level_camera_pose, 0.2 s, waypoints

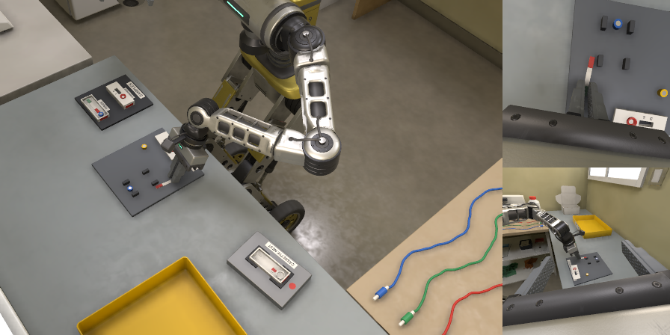R -245 811 1127, 29 19 -94, -90 -28 -34, 110. L -112 1115 814, -34 91 -22, -54 0 84, 7. Base. Camera 1141, 6 79 61, 100 -8 0
R439703532529519406410472466110 L472779454466591478446500584007 B500500500

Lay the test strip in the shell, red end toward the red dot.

L477766449471592473433500574007
